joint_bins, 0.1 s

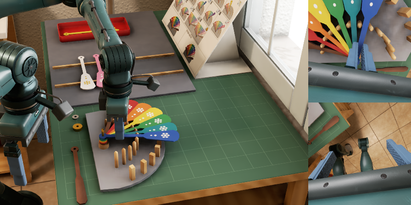R joints 107 45 -88 115 -73 98 -109, 385 -158 196, 0 0 -100, 0 -100 0, 110. L joints 99 28 -107 91 98 -77 68, 492 111 55, 0 -2 -100, 14 -99 2, 9. Torso joints 246. Base. Camera 715 -800 808, -12 81 -58, 99 15 0

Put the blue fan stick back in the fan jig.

128 128 128 128 128 128 128 255 128 127 128 128 127 127 128 0 128 128 128 128
